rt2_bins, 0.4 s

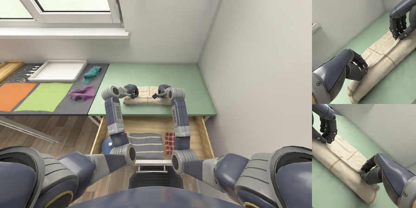R 587 -32 853, 17 15 -97, 95 23 20, 0, tips 15 42 122, 21 54 126, 4 53 125, -13 48 122, -28 50 109. L 587 143 853, 16 -19 -97, -94 29 -21, 0, tips 16 -44 121, 21 -58 125, 4 -56 124, -13 -54 122, -28 -56 110. Base. Head 0 54. Camera 106 0 1426, 58 0 -81, 0 -100 0

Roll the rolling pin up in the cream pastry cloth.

0 133 128 127 128 130 128 255 128 128 128 128 128 128 128 128 128 128 128 128 128 128 128 134 128 127 128 130 128 255 128 128 128 128 128 128 128 128 128 128 128 128 128 128 128 128 128 128 128 128
